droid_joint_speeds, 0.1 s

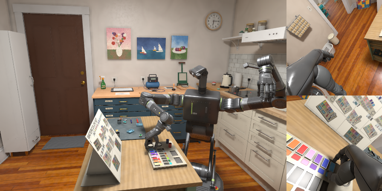R joints 114 36 -110 93 65 -92 115, 599 -254 32, 2 1 -100, 53 -85 0, 20, tips 15 23 124, 15 71 125, 6 45 63, -10 42 56, -22 41 51. L joints 139 61 -65 95 93 -115 36, 414 343 398, 0 0 -100, -100 0 0, 96, tips 15 12 123, 21 -106 124, 4 -106 125, -13 -107 122, -28 -104 102. Torso joints 166. Base. Camera 1556 90 632, -90 -38 -23, -39 92 0

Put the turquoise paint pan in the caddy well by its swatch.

[0.21, 0.10, 0.11, 0.05, 0.13, -0.17, -0.19, 0.70, 0.000, 0.000, 0.000, 0.000, 0.000, 0.000, 0.000, 0.008, 0.014, 0.000, 0.000, 0.041, 0.000, 0.000, 0.000, 0.00, 0.00, 0.00, 0.00, 0.00, 0.00, 0.00, 0.00, 0.000, 0.000, 0.000, 0.000, 0.000, 0.000, 0.000, 0.000, 0.000, 0.000, 0.000, 0.000, 0.000, 0.000, 0.000, 0.000, 0.000, 0.000, 0.00]
